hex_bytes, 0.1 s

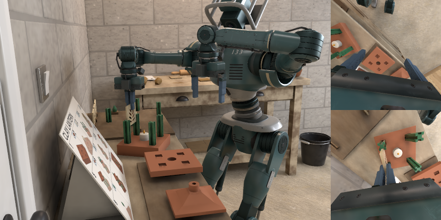R -147 303 1274, 0 100 0, 96 0 -28, 6. L 140 233 1101, 0 100 0, 65 0 -76, 110. Base. Camera 479, -1 24 97, 100 3 0

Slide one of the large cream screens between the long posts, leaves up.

8037FA89D800800800F3F800800800800800800000800800800
